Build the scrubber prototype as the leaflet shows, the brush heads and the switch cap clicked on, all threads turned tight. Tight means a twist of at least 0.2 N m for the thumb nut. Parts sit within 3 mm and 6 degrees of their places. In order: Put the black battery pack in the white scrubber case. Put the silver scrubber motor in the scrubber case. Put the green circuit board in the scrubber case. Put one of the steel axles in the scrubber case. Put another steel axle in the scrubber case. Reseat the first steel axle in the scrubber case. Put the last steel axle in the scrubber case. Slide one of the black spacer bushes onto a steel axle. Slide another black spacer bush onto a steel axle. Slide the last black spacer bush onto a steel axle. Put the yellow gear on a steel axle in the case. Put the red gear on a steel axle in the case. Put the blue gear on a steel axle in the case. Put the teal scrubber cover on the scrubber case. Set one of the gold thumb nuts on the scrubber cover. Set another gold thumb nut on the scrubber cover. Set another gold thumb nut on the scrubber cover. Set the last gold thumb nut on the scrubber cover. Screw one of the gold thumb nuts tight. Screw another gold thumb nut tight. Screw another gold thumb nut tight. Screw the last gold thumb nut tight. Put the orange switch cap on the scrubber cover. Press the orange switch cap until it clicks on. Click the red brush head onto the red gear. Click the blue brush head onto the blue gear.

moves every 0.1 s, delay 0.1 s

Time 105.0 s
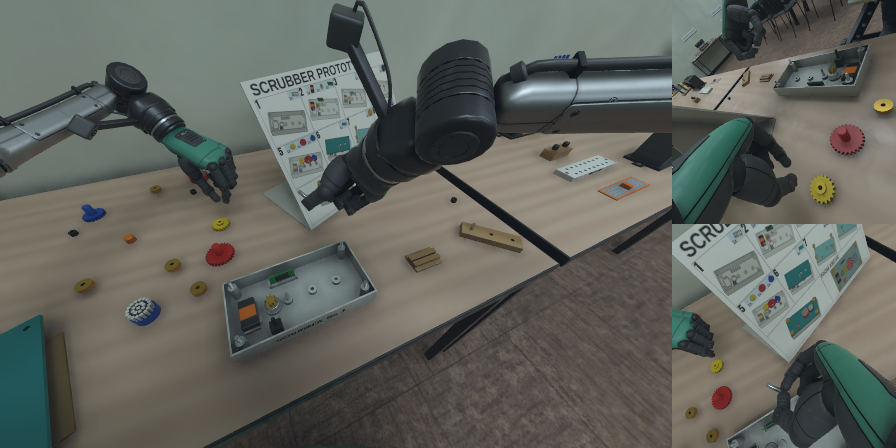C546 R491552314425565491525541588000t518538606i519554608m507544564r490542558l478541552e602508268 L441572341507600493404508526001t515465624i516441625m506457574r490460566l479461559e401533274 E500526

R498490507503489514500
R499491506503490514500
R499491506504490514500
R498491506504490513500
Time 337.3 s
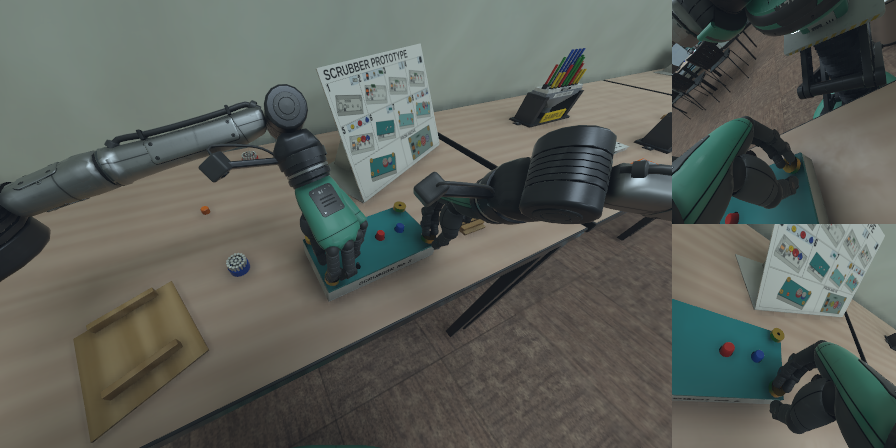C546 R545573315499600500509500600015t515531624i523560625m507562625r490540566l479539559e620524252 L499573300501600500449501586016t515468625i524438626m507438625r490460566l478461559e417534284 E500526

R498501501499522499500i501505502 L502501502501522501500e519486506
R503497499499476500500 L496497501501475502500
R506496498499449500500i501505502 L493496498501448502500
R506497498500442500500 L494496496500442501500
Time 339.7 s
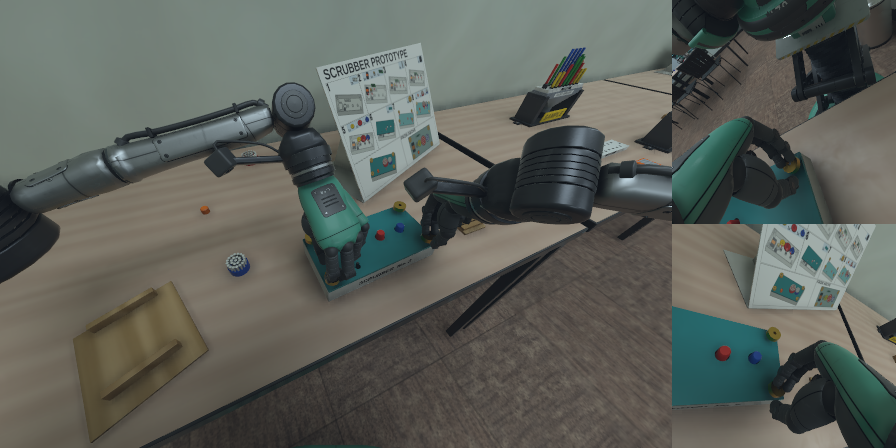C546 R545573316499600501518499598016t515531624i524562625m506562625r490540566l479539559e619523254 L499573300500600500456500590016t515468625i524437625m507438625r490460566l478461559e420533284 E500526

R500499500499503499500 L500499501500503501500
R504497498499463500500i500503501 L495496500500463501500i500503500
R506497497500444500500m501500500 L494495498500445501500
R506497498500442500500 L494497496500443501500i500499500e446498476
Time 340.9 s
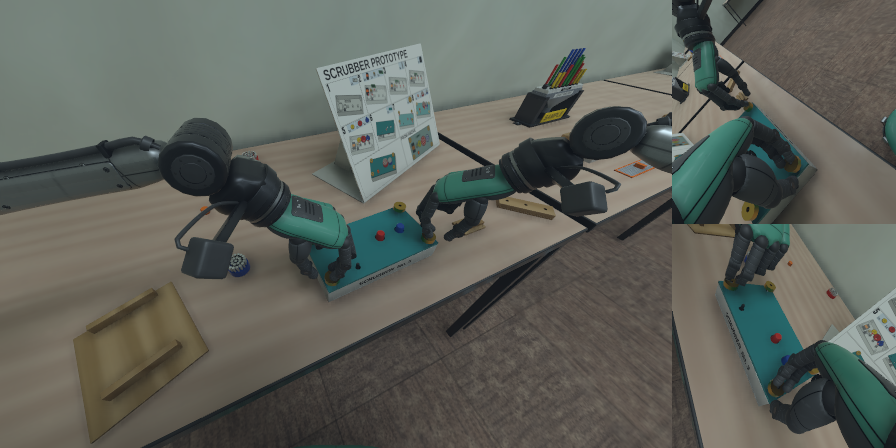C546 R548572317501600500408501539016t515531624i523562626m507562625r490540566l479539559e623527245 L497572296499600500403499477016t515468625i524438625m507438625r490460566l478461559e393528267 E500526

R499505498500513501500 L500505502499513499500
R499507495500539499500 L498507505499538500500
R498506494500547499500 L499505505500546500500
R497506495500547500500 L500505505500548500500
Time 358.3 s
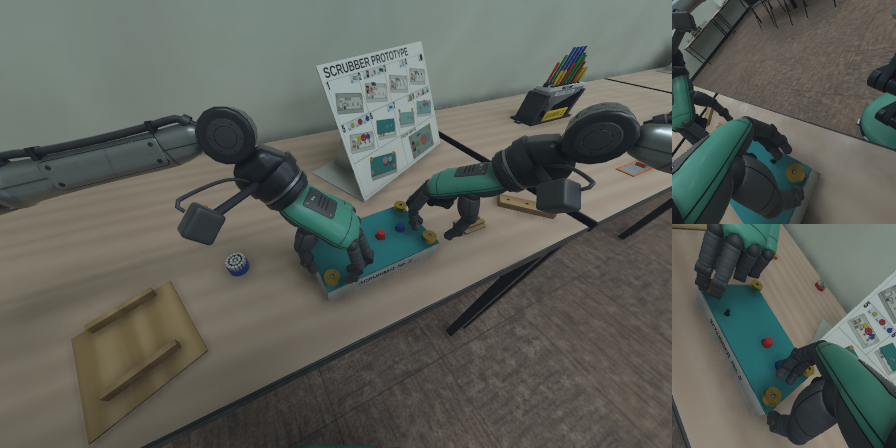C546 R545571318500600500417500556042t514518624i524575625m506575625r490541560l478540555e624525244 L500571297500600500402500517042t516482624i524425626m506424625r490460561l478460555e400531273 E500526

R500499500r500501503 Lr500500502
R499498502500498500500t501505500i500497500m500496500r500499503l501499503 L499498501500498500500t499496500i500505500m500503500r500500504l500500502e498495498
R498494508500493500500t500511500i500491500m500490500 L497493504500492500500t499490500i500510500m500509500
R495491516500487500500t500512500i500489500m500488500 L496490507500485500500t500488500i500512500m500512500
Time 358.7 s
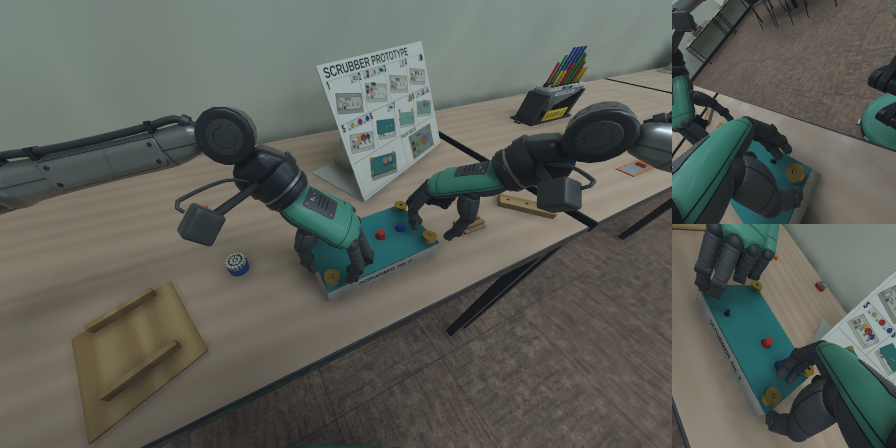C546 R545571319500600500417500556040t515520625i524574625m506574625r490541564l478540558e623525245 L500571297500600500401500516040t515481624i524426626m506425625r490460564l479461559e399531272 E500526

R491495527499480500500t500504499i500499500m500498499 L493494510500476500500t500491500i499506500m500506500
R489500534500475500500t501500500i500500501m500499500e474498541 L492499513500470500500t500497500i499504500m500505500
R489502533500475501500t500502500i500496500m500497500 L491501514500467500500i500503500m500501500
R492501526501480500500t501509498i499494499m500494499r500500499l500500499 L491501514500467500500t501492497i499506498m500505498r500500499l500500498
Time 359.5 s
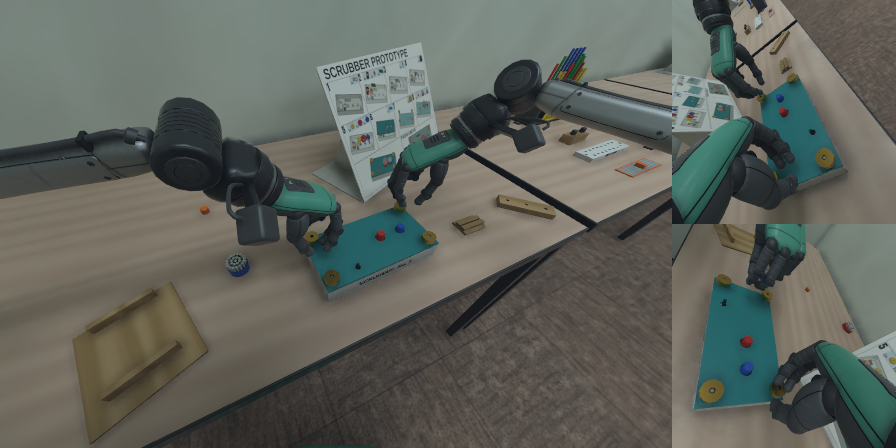C546 R539570337500600500400500509017t515532624i524563625m506563625r490540565l479539559e608525267 L493570307500600500420500441014t515468624i523439625m506438625r490460566l479461560e393524266 E500526

Rm500501501 L493500512501470500500
Rt499494502r500500501 L494500510501474501500r500500499
L496500507500482501500
Rl501500500 L497500505500489500500
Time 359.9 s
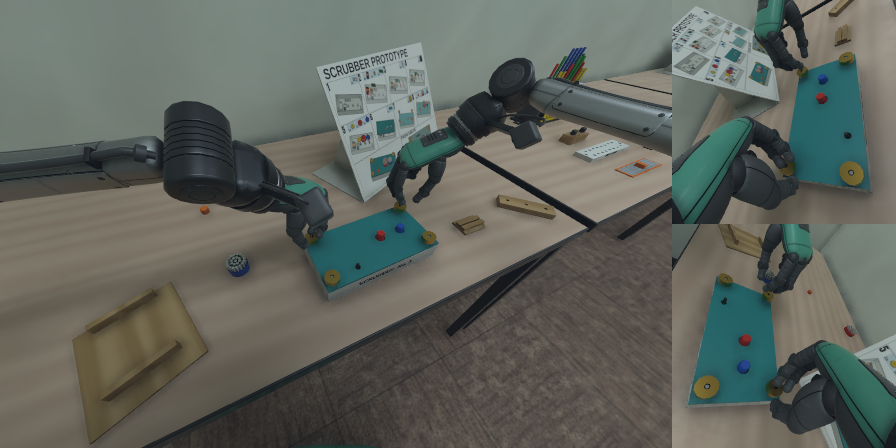C546 R539570339500600500400500506016t515532624i524562625m506562625r490540566l478539560e606525269 L490570313500600500452500413016t515469624i523438625m506438625r490460566l478461560e395523268 E500526

L498500503500493500500
L499500501500496500500
hold
L500500500
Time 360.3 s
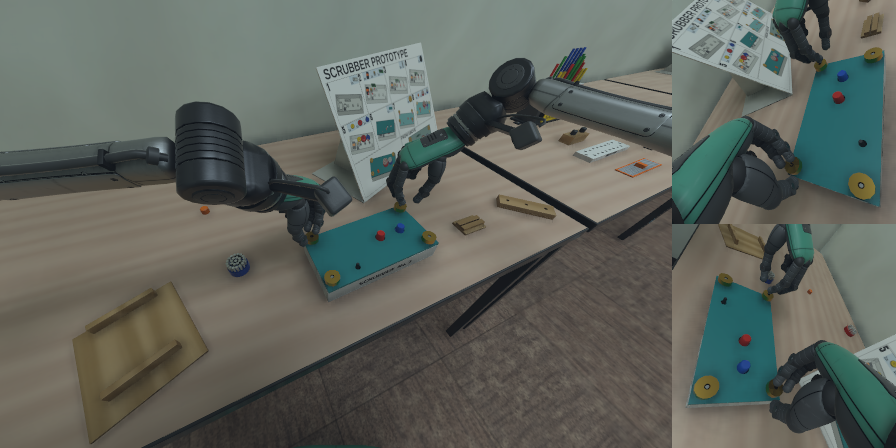C546 R539570339500600500400500507016t515532624i524562625m506562625r490540566l479539560e606525269 L489570314500600500463500407016t515469624i523438625m506438625r490460566l478461560e397523270 E500526

hold
hold
R499504500 L500504499
R499508499 L499508499
R499509499 L499510499
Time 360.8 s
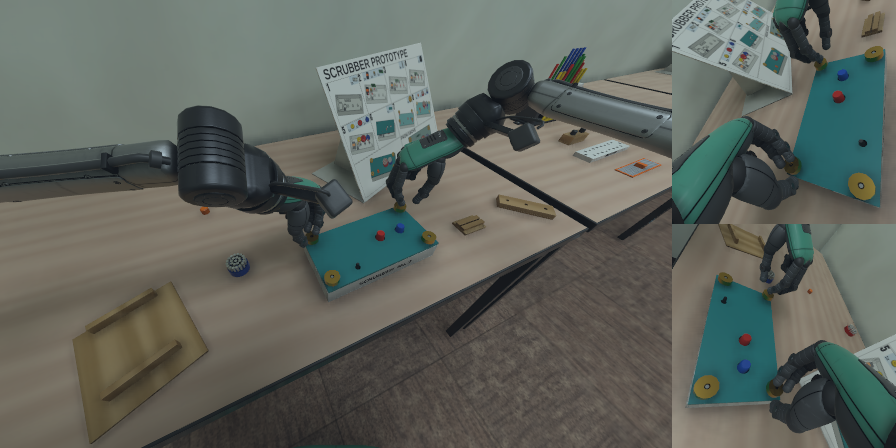C546 R539571339500600500400500507016t515532624i524562625m506562625r490540566l479539560e606526269 L489571314500600500463500407016t515469624i523438625m506438625r490460566l478461560e397523270 E500526

R500506500 L500507499e500499500
R500506500m500501500 L500506499
hold
Ri500502501
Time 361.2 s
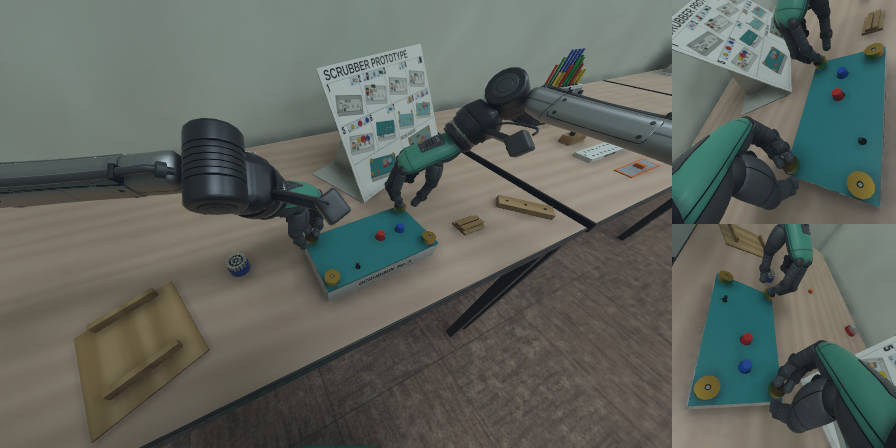C546 R538572339499600500400499507015t515532624i523561625m506561625r490540566l479539560e606527269 L489572315501600501463502407016t515469624i523438625m506438625r490460566l478461560e396523270 E500526

Rm500502501 Li501499501m500499501
R501506500500503499500i501503501 L500505499498503501500
R501506498500519499500 L498505500498519501500
R500505496499537499500i501504501m501502501e520487478 L497505501498537501500e484501485
R500505495499545499500i501505501e519481477 L496505502499545500500e488502487
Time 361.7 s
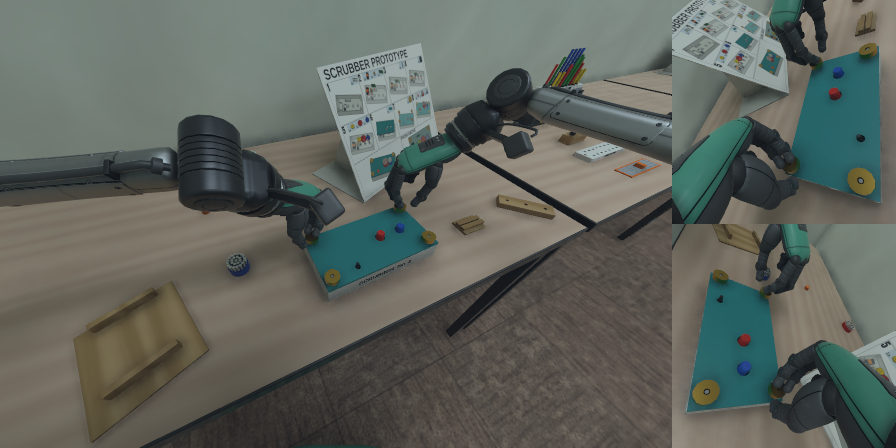C546 R538572338499600501401499517015t515532624i524560625m506562625r490540566l479539560e608526267 L489572315500600501453501412015t515469624i523438625m506438625r490460566l478461560e395524268 E500526

R498505495499545499500e513482482 L497505503499545500500
R497505495499544500500i500505502e506484489 L497504504499544500500m500498501
R496505496499544500500i500505502 L498504505499544500500e507516509
R496505496499543500500e496494504 L499504505500544500500e516525516
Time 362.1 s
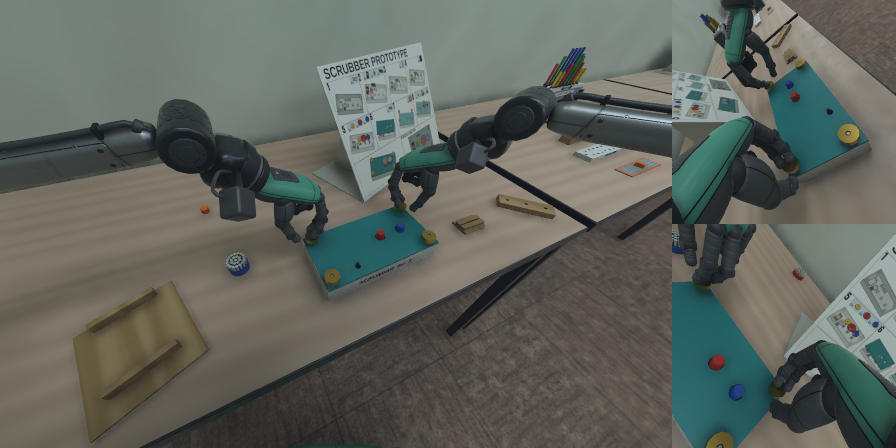C546 R538572337500600501431499572016t515532624i524561625m507563625r490540566l479539560e614518259 L487572316500600500410500456016t515469624i524438625m506438625r490460566l478461560e392525266 E500526

R495506497499544499500i501506501m500500501e491508513 L500504505499545500500m500498500
R495506499499550499500e482510523 L500504505499550500500
R494506500499557500500e470502532 L501504506500557500500
R493506501499560500500e459496537 L503504506500561500500m500501500
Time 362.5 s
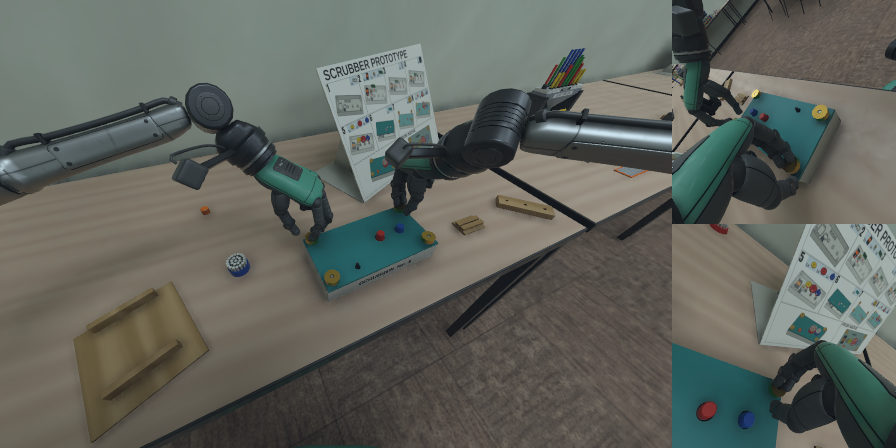C546 R536572336500600501489499599016t515532624i523562625m507563625r490540566l479539560e611519264 L487573318500600500402500520017t515469624i524438626m506437625r490460566l478461560e401533274 E500526

R494505502499556499500m499500501e455495535 L504503506499556500500m500501500
R498501501498517499500e484498512 L501500502499517501500
R503498499498472500500 L497496498500472501500
R506497497499446501500e541507467 L495495495501447501500
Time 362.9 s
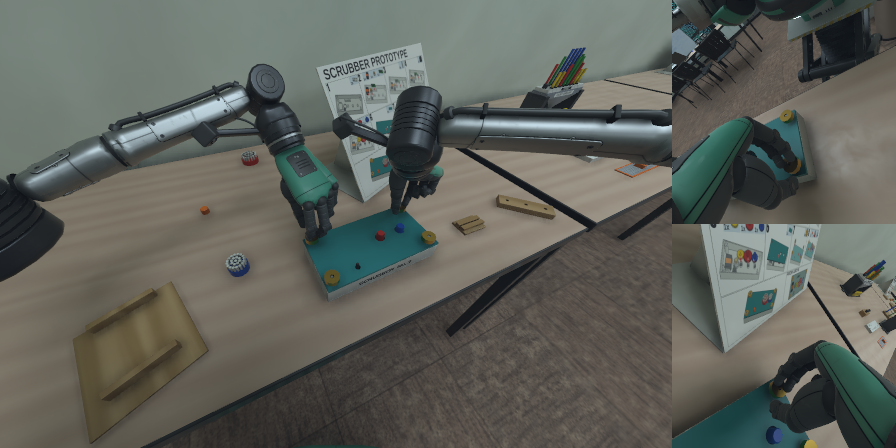C546 R534572336500600501550499587016t515532624i524563625m506562625r490540566l479539560e598517274 L489572319500600499433501574017t515469624i524437626m506437625r490460566l478461560e417533283 E500526

R507498498500440501500i501502501e538508465 L497496493501441501500
R506498500501444501500i500499500m500500499 L499498493500444500500
R506499501501450501500i499496499 L500500493500449499500
R506499503501453501500 L500500494500453499500
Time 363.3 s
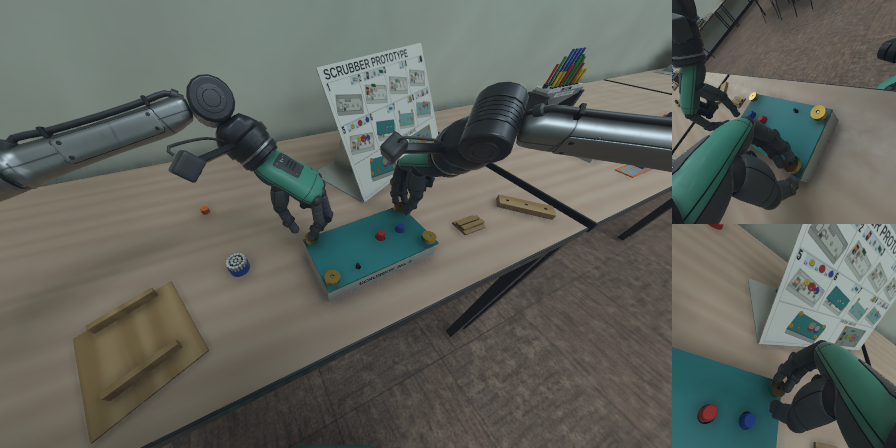C546 R536572335501600499474501597018t515532624i525566626m506563626r490540566l479539560e612520262 L487571318499600500400499505017t515469624i524437626m506437625r490460566l478461560e398532272 E500526

R505500504500453501500 L502499494500454500500e485486485
R504499505500453502500i500499500 L503500494500454500500
R503499506500452502500e488522517 L504501495500452500500e503500502
R503500506500449501500e479525525 L504501497500449500500e513512513
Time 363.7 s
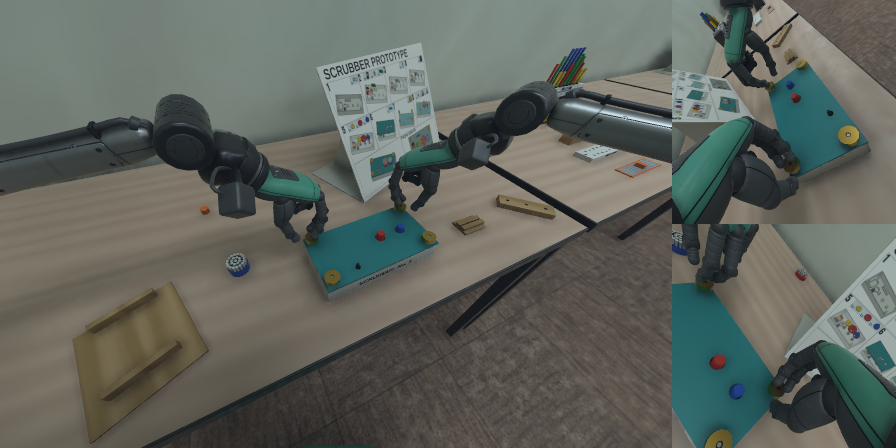C546 R538571337501600499419501559016t515532624i524563625m506562625r490540566l479539560e614525261 L488571315499600500419499442017t515469624i524437626m506437625r490460566l478461560e392527265 E500526

R501503503500466501500 L503502499500466500500e512512513
R500506499501506500500 L500504501500506500500
R499507495501538499500 L497506502500538500500
R498505494500548499500 L495505503500548499500i499500500
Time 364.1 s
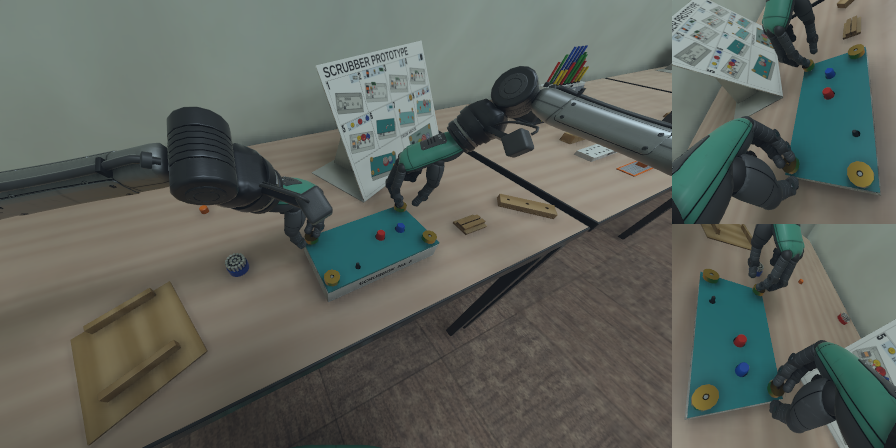C547 R538572337500600499403500525016t515531624i524562625m506562625r490540566l479539560e609531265 L489571314500600500446500416017t515469624i524437626m506437625r490460566l478461560e394531267 E500526

R497506495500548500500e512489485 L496505505500548499500i499501499
R496505496500548500500m501500500 L497505506499547500500i500502499
R496505497500548499500e498502503 L498504506499548500500
R495505498499549499500i501503501e489512514 L499504506499550500500i500503500
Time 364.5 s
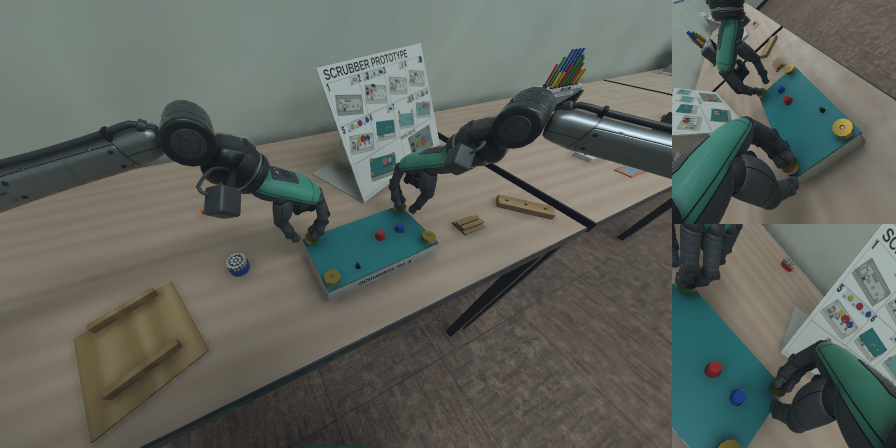C546 R537572336500600500441500580015t515531624i523560625m506563625r490540566l479539560e615527260 L487572316500600501405500468017t515469624i524436625m506438625r490460566l478461560e393534267 E500526

R494505499499554500500i501504501m500499501 L500504507500554500500
R494505500500559500500 L501504508500558500500i500503500e544503531
R493505501500561499500i500505501e458495537 L503504507499561500500e552496532
R494504502499553499500e458494534 L503503506499554500500e549492526
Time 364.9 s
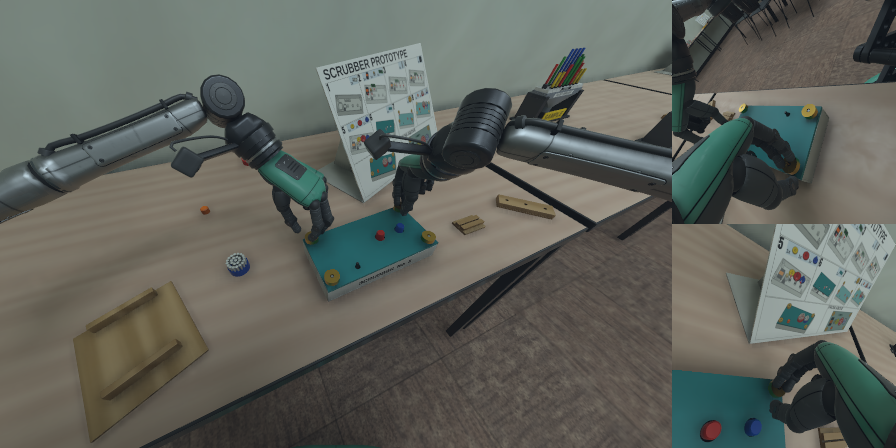C546 R535572336499600500513500599015t515532624i524560625m507562625r490540566l479539560e607530268 L488573319500600501409500542017t515469624i524437626m506437625r490460566l478461560e406537277 E500526

R498501501499513499500i500505502e489499509 L500500502500513500500i499504499
R503497499500469500500i501505502 L497496499500468501500
R506496498500445500500 L496495495500445501500
R507498498501440500500m500501500 L497496492500441500500i500499500
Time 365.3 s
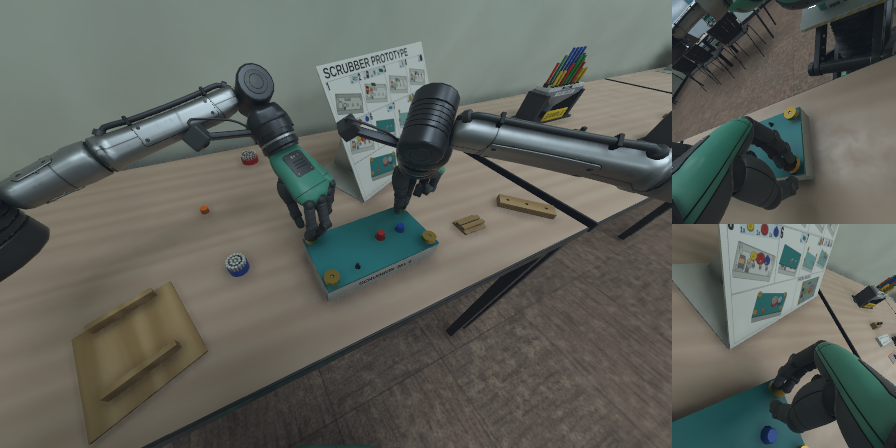C546 R534572335500600499534501594016t515532624i523563626m506562626r490540566l479539560e602529272 L488572319499600500420499561015t515469624i523440625m506437625r490460566l478461560e412535280 E500526

R507499500501442501500i500498499 L499498493500443499500i501498500
R506499502501446502500i500497499 L500500494500447499500
R505499503501449502500e508502490 L501500494500450500500
R505499504501450501500 L502500494500450500500
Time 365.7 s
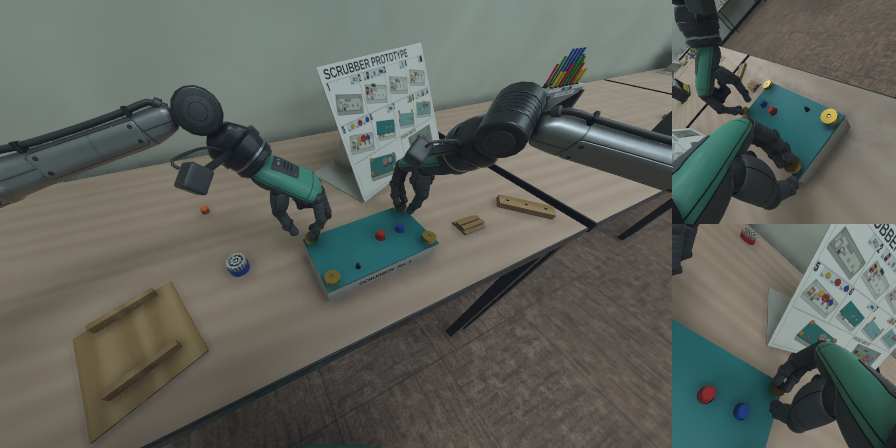C546 R537572335501600499454501589017t515532624i524564626m506562626r490540566l479539560e614531261 L487571317499600500401499484016t515469624i524439625m506437625r490460566l478461560e395534268 E500526

R504499505501449501500 L504500494500449500500
R503500506500447501500 L505501495500448500500e509509508
R502500506500453501500 L505501497500453500500e516515515
R500504502500488501500 L501504500500487499500
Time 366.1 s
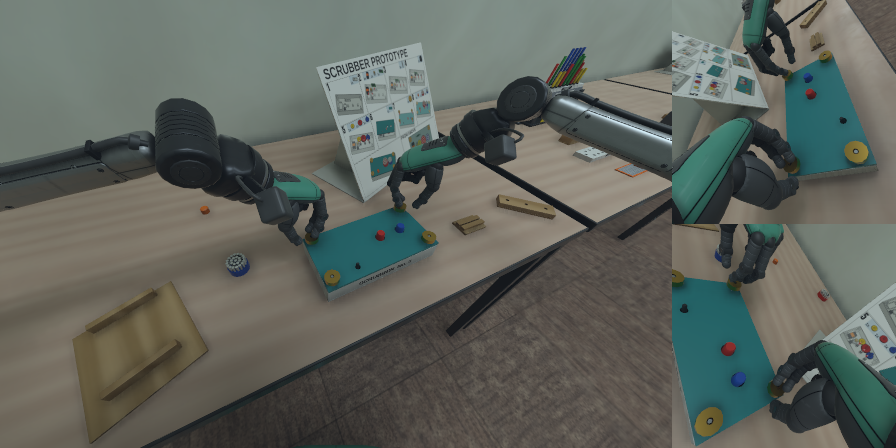C546 R539571338501600499406501535017t515532624i524563626m506562626r490540566l479539560e610534265 L488571314499600500437499422016t515469624i524438625m506437625r490460566l478461560e393532267 E500526

R499507497500527500500 L497507502500526500500
R498506493501547499500 L495506503500546500500
R497506493500550499500i499500500 L496504504500550500500
R497506495500549500500 L497504506499550500500i499501500
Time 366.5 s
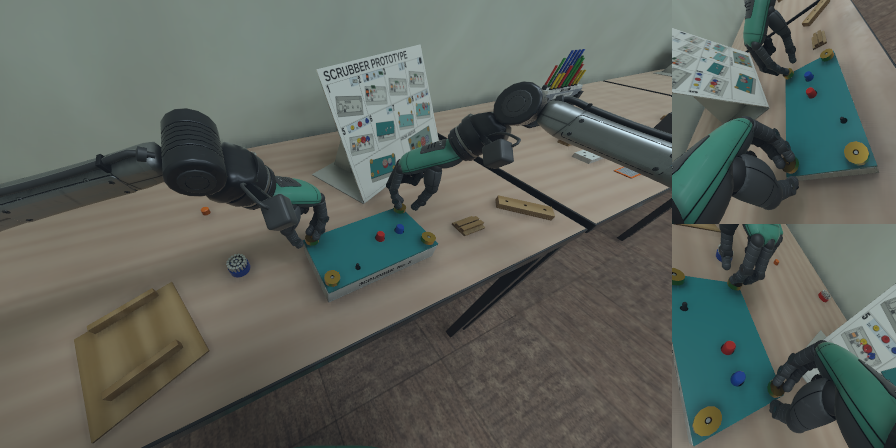C546 R538573338500600500414500551016t515532624i524562625m506563625r490540566l479539560e613534263 L488573315500600500425500433016t515469624i524437625m506438625r490460566l478461560e393536266 E500526

R496506496500549500500m500499500 L498504507499550500500
R496505497499551499500e492506511 L498504507499551499500
R494505498499554499500 L499504508499554500500i500501501e532506527
R494505500499558499500i500502501 L501504508499558500500e542502531
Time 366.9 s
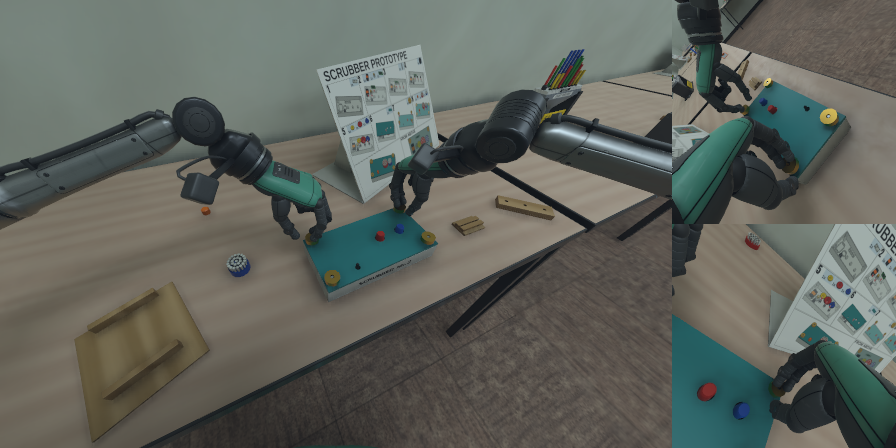C546 R536573336500600500468500595016t515531624i523561625m506563625r490540566l479539560e613533262 L487573317500600501400500499017t515469624i523437625m506438625r490460566l478461560e398540271 E500526

R494505501500561499500m500499500 L503504508500561500500e550495532
R494505502500558499500 L504504506500558500500i500502500e553492529
R498501501500522499500m500499500e481508514 L501500503500522501500e521494511
R503498499499476500500i501504501 L498497499499476501500i500502499
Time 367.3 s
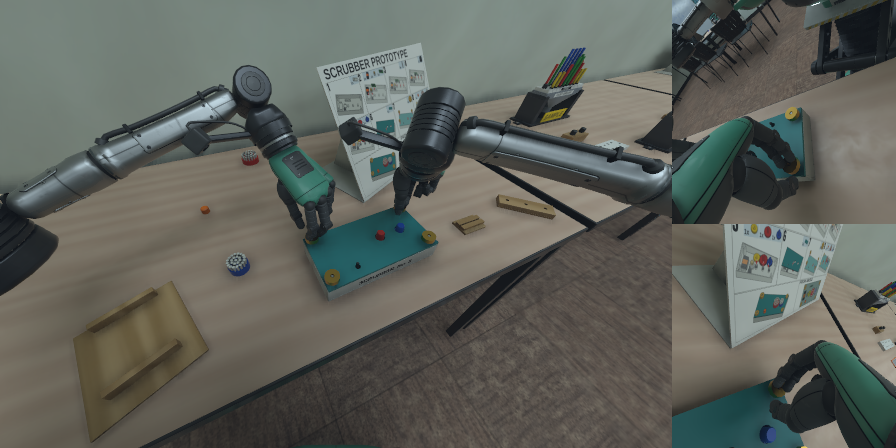C546 R534572336500600501548500588015t515532624i523560625m506563625r490540566l479539560e599533275 L488572320500600501432500573017t515469624i524437626m506437625r490460566l478461560e417538283 E500526

R506497498499448500500 L496496496500448501500
R506497498500440500500i501504501e539499464 L497496493500440500500i500500499
R506498499501441501500i500501500e531498468 L498498492500442499500i500499500
R507498501501444501500i500499499 L500499493500445499500
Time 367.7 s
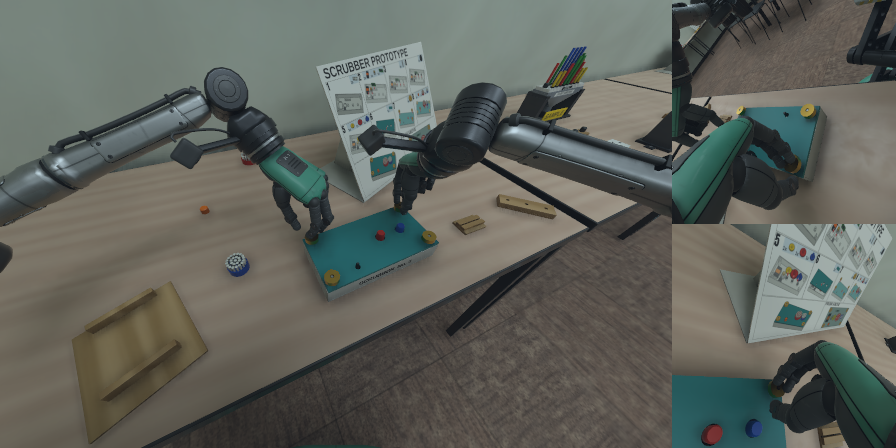C546 R535572335501600498496502600017t515532624i524564626m506562625r490540566l479539560e609535266 L487571318498600500404498526016t515469624i524439625m506437625r490460566l478461560e403538275 E500526

R506499503501447501500i500498499m500501500 L501500494500448500500
R505499505501448502500 L502500494500449500500
R504499506500449502500 L503500494500449500500e496500495
R503499506500447501500 L505500495500447500500e509514507
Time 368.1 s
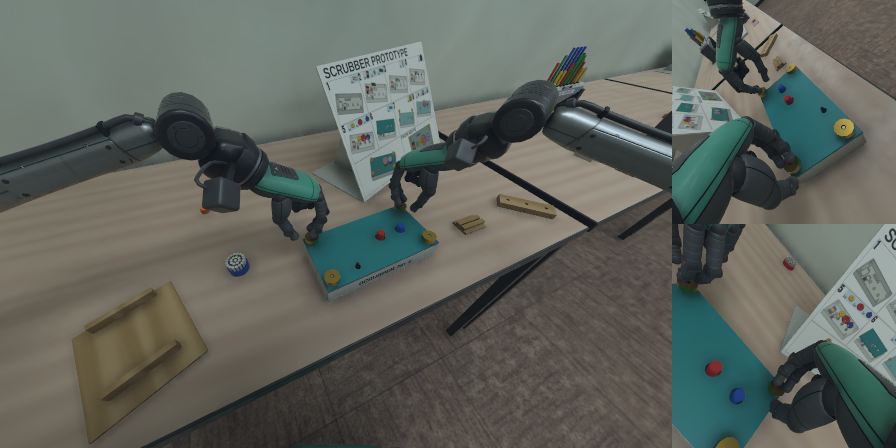C546 R538571336501600499427501568016t515532624i524563625m506562625r490540566l479539560e614536261 L487571315499600500412499452016t515469624i524438625m506437625r490460566l478461560e392534266 E500526

R502499506501447501500 L505500497500447500500e519514517
R500501504501465502500 L504500499501465500500
R500500502500486501500 L502499500501486500500
hold
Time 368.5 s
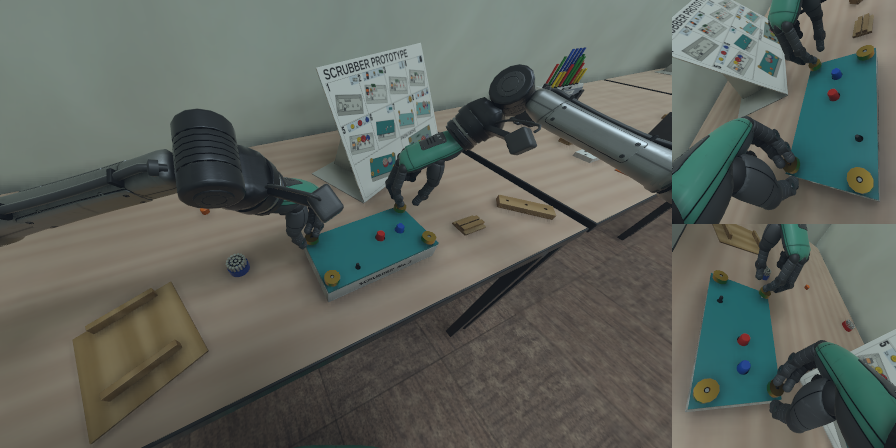C546 R539571338499600500400499508016t515532624i524563625m506563625r490540566l479539560e605538269 L489571314500600500461500408016t515469624i524438625m506437625r490460566l478461560e397538270 E500526

hold
R499504496500523499500 L497505501499522500500
R498509493500545499500 L495509503499544500500
R497507492501553500500 L494506504500552499500
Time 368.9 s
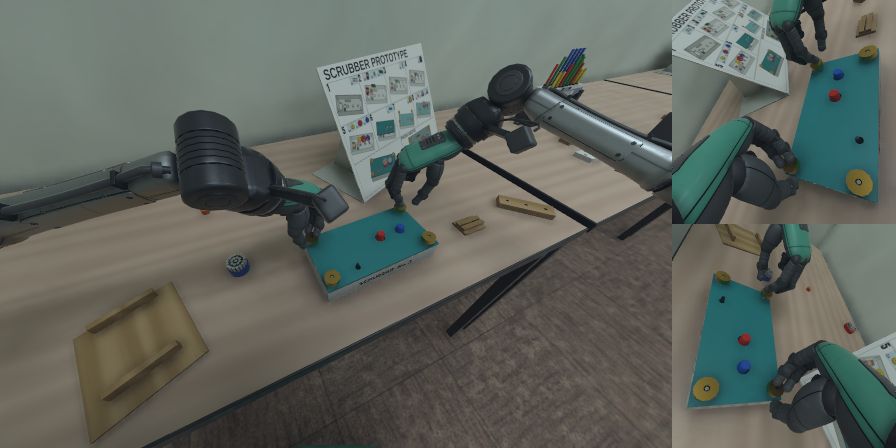C546 R539572338500600499401501517016t515532624i524563625m506563625r490540566l479539560e607538268 L489572314500600500453500412016t515469624i524438625m506437625r490460566l478461560e396539269 E500526

R496505493500551500500i500501501 L495505505500552500500
R496505495499550500500m500499501 L497504506500551500500
R495505496499551500500e498504502 L498504507499551500500
R495505497500552499500i500503501m500498501e489509513 L498504507499551500500
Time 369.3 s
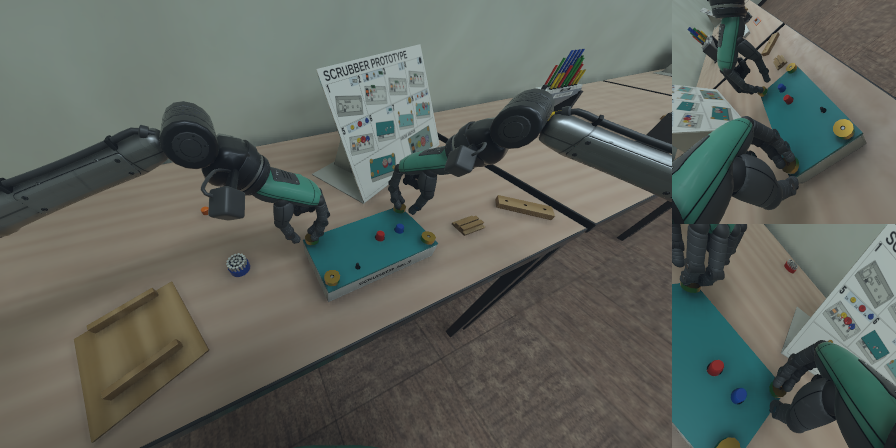C546 R537573336500600500439500579016t515532624i523560625m506563625r490540566l479539560e614536260 L487573316500600501406500467016t515469624i524437625m506438625r490460566l478461560e394541267 E500526

R494506498499555499500i500503501e478507524 L499504507499555500500e534504527
R494506500499559500500i500503501e467504532 L501504507500559500500e543500531
R494506501499561500500m500498500e457503536 L503504507500561500500e552495531
R495505502499553499500e456508532 L503503506500553500500e549494526
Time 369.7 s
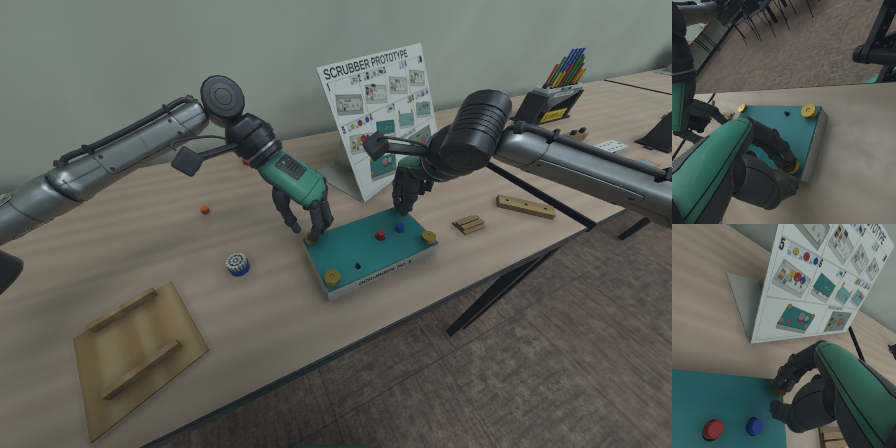C546 R535572335499600501513499599016t515532624i523561625m506562625r490540566l479539560e606538269 L488573319500600500410500543017t515469624i524437625m506438625r490460566l478461560e408542277 E500526

R499501500499512499500i501503501 L500499502500513501500e512497506
R504498498499468500500 L497496498500468501500i500502500
R506497497499445500500i501504501 L496495495500445501500
R506498498500440500500m500501500 L497496492500440500500e450499468
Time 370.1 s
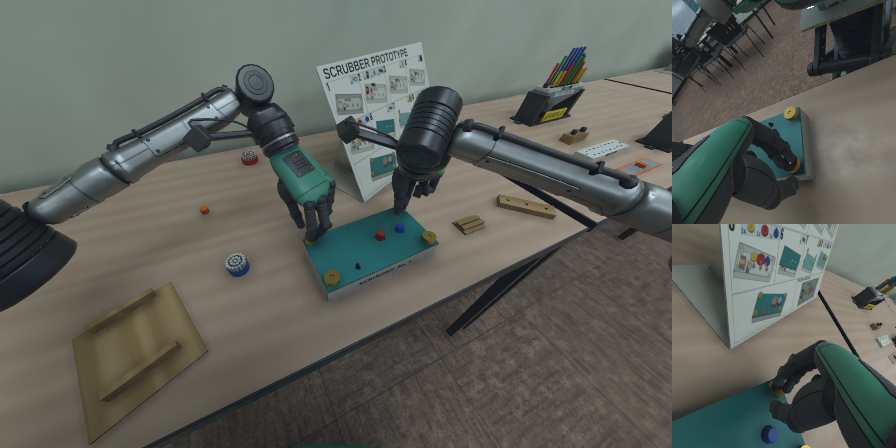C546 R534572335500600500533500594016t515532624i524562626m506561625r490540566l479539560e601539272 L488572319499600500421499561016t515469624i524438625m506437625r490460566l478461560e413542280 E500526

R507498500500441500500i500499499 L498499492500441500500i500499500e456493468
R507499502500443501500 L500500493500444499500i500499500
R506499504500445502500i500498499 L501500494500446499500
R505500505501447502500 L502501494500447500500
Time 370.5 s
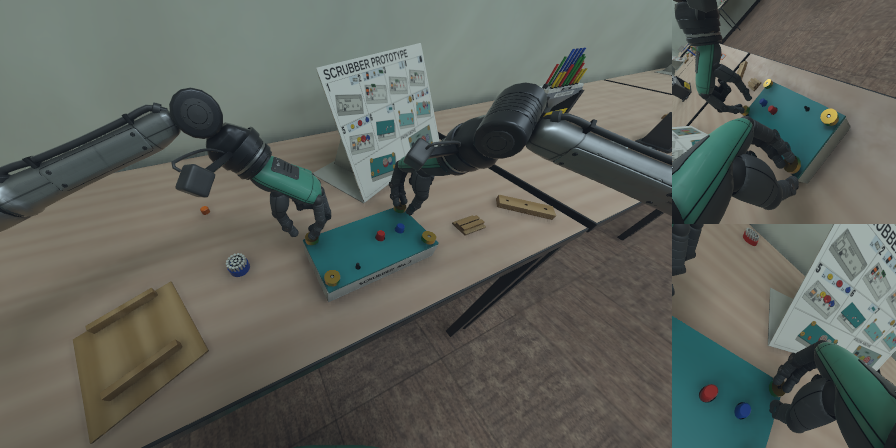C546 R537572335501600499452502588016t515532624i524563625m506562625r490540566l479539560e613539261 L487571317499600500402499482016t515469624i524438625m506437625r490460566l478461560e396540268 E500526

R504499506501446502500 L504500494500447500500e501507500
R503499506500444501500 L505500495500445500500e515516512
R501502504500464501500 L504502498500463500500e514513512
R499506500501507500500 L500505502500506500500
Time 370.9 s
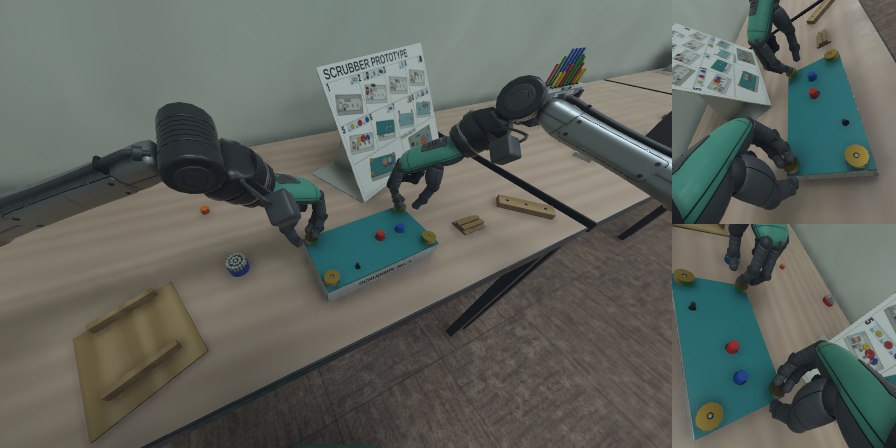C546 R538571337500600499404501528016t515532624i524563625m506562625r490540566l479539560e608541266 L488571314500600500442500418016t515469624i524438625m506437625r490460566l478461560e395542267 E500526

R499508495500541499500 L496507503500541500500
R498506493500553499500e522492477 L494505504500553500500
R497506494500554500500e514494485 L495505505499553500500i500501500
R496506495500554500500i500501501e503500497 L497505507499554500500
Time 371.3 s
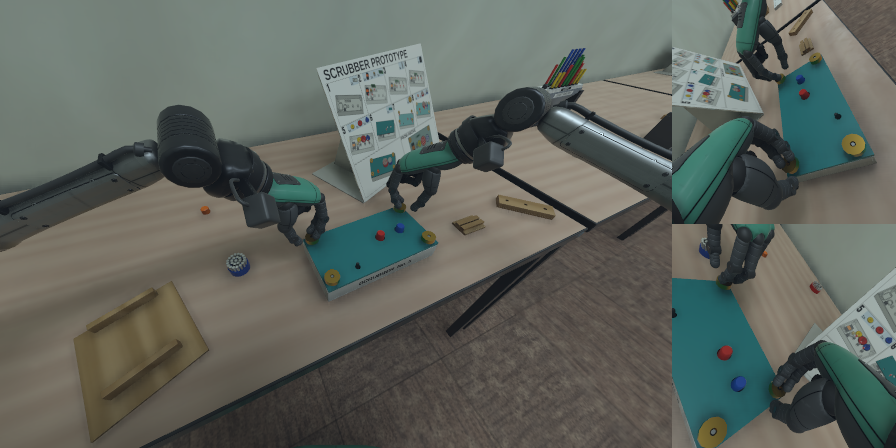C546 R538573337500600500420500560016t515532624i524562625m506563625r490540566l479539560e612540262 L488573316500600501418500443017t515469624i524436626m506437625r490460566l478461560e394544266 E500526

R495506496499555500500e492503509 L498504507499555500500i500502500
R494506498499557500500 L500504507499558500500i500503500
R493506499499560499500 L501504508500560500500
R493506501499561499500 L502504507500561500500i500503499e549492532
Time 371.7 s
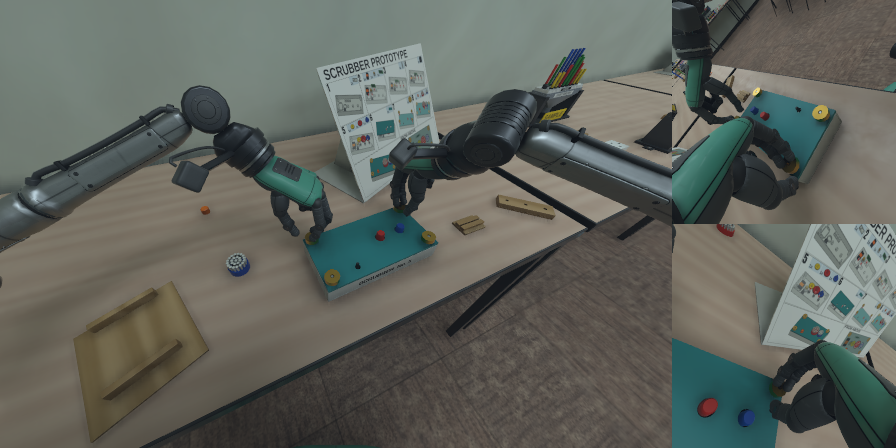C546 R536573336499600500486500599016t515532624i524562625m506563625r490540566l479539560e610540264 L487573318500600500402500518017t515469624i524436626m506437625r490460566l478461560e403545274 E500526

R494505502499558499500i499501501m500498500 L503504507500558500500e550487528
R498502501500522499500i499502501 L501500503499522500500e520493511
R503498498500476499500 L498496499499476501500i499503499
R507497497499448500500 L496495495500448501500
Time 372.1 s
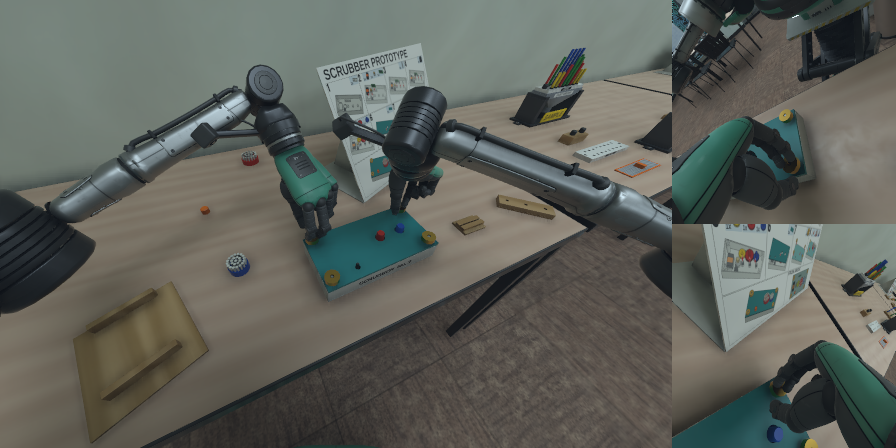C546 R533572336500600501551500586015t515532624i523560625m506562625r490540566l479539560e596541276 L488573320500600500434500575016t515469624i524438625m506437625r490460566l478461560e419542283 E500526

R507497497499440500500i501503500m500501500 L497496493501441500500i500499500
R507498499500441501500i501501500 L498498492500441500500
R506499502501443502500i501499499 L500499493500443499500
R506500504501445502500 L502500493500446499500
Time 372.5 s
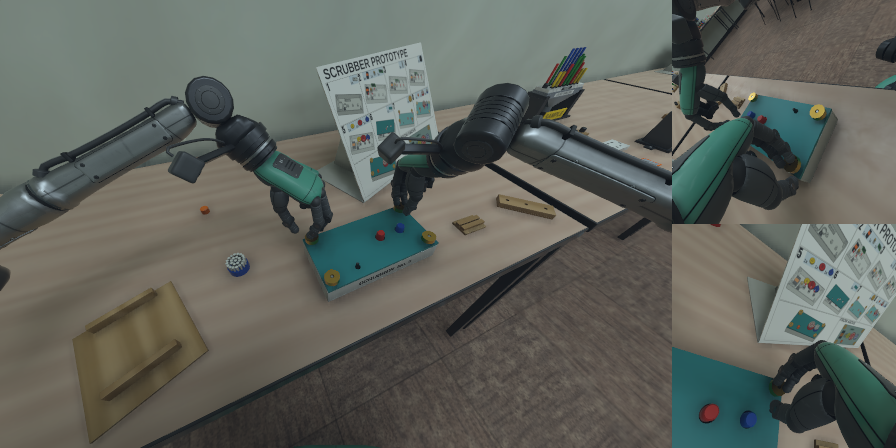C546 R536572335501600498474502597017t515532624i524564626m506562625r490540566l479539560e611541263 L487571318499600500400499505016t515469624i524439625m506437625r490460566l478461560e401544272 E500526

R505499505501447502500 L503501493500447500500
R504499505501447501500 L503501494499447500500e499505498
R503499506500445501500 L504500496500445500500e511508509
R502501505500456501500 L504501498500457500500
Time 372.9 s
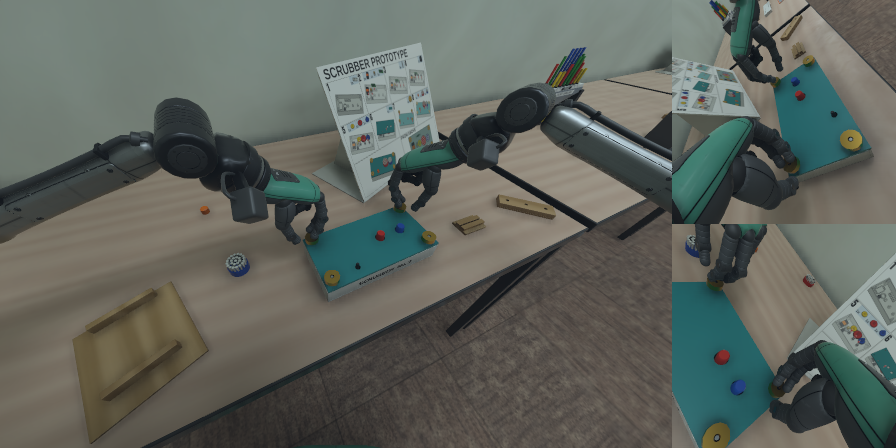C546 R538572336501600499414501551016t515532624i524562625m506562625r490540566l479539560e611543263 L488571315499600500425499434016t515469624i524438625m506437625r490460566l478461560e394543266 E500526

R500504501501497501500 L501504501500497500500
R499508495501536499500 L497507502500535500500
R497506493500552499500e524493476 L495505504500552499500
R496506494500554500500e516493484 L495504505500554499500
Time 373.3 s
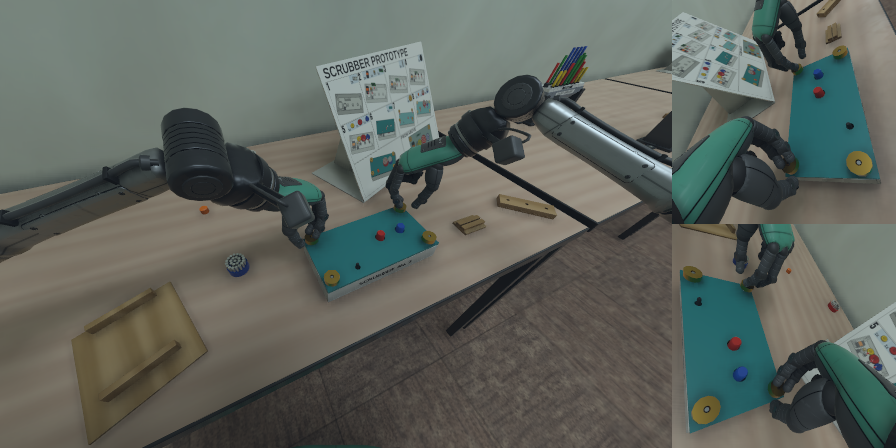C546 R538572337500600500409500540016t515532624i524562625m506563625r490540566l479539560e609543264 L488572315500600500433500425016t515469624i524438625m506438625r490460566l478461560e395545266 E500526

R495506495500555500500e503504495 L497504507499555500500i500501501
R495505496499557500500i500502501 L498504508499557500500
R494505497499559500500 L500504508499559500500
R493506499500560500500i500502501e471503529 L501504508500560499500e542499531
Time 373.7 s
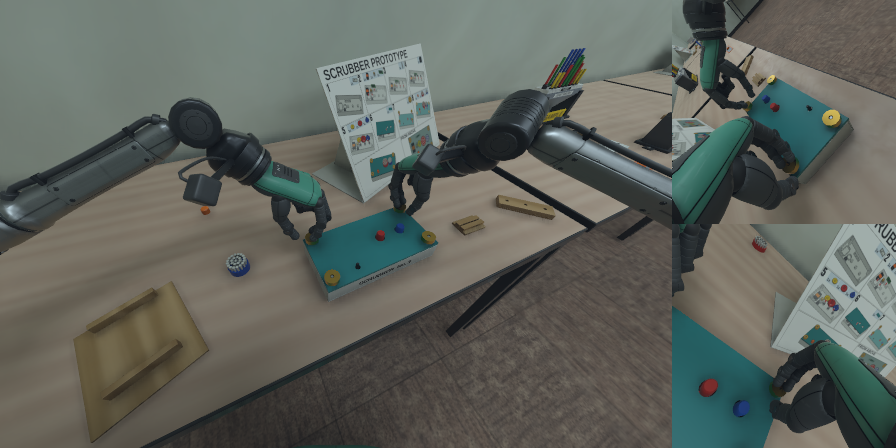C546 R536573336500600500464500593016t515532624i524561625m506563625r490540566l479539560e612543262 L487573317499600500400499494016t515469624i524438626m506438625r490460566l478461560e399546270 E500526

R493506501500561499500e461501535 L502504507500561500500e548491532
R494505502499560499500 L503504507500560500500e552487529
R497502501499526499500i500503501m500499501e476506516 L501501504499527500500
R502498498499479500500m500498501 L498497499500480500500i500501499
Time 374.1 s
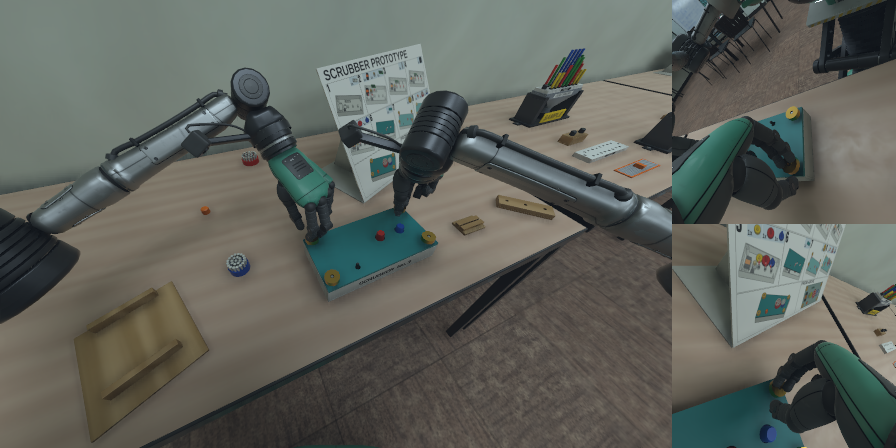C546 R534573336499600501547500588016t515532624i524561625m506563625r490540566l479539560e597544275 L488573320500600500430500572016t515469624i524437626m506437625r490460566l478461560e418544283 E500526

R506497497499450500500 L496496496500450501500
R507497497500441500500 L497496493500441500500
R506498499501440501500m500501499e534494468 L499497493500441500500i500499500
R506499501501442502500i500499500 L500499493500443499500
